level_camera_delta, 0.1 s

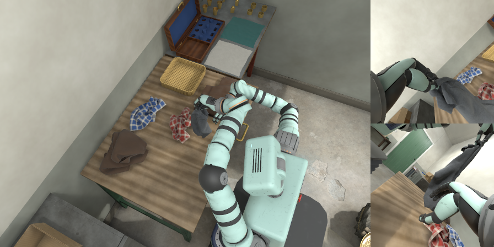R 115 1222 722, -38 82 -43, -55 -57 -61, 49, tips 13 9 104, 17 70 105, 4 70 105. L 14 932 621, -38 91 19, 81 42 -41, 0, tips 10 -30 105, 18 -42 105, 1 -42 105. Base. Camera 2148, -4 86 50, 100 5 0

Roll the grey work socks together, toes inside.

R500500500500500500501t500500500i500500500m500500500 L500500500t508464480i497524486m503510493 B500500500
